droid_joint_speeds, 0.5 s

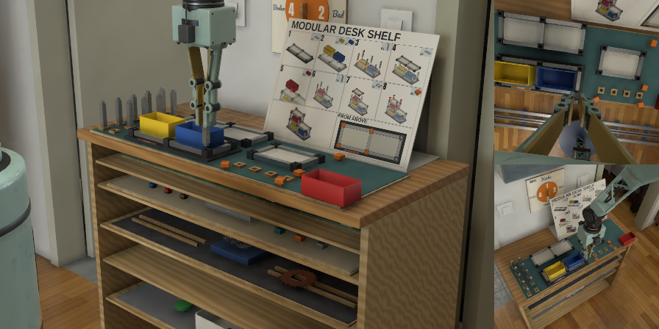R joints -12 38 116 0 26 12, 698 137 112, -1 0 -100, 0 -100 0, 10. Torso joints 162. Camera -450 -1080 558, 69 65 -32, 69 -73 -1

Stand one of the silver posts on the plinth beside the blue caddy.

[0.00, 0.03, 0.01, 0.00, -0.03, 0.00, 1.00, 0.000]
